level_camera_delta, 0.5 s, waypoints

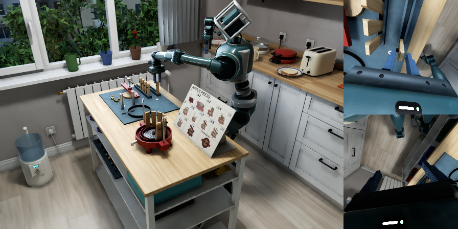R 271 640 2136, 1 100 0, -33 0 -94, 110. L -119 867 2071, 0 100 0, 86 0 50, 28. Base. Camera 1000, 0 49 87, 100 1 0

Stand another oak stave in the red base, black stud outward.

L500512500500501500500 B500500500
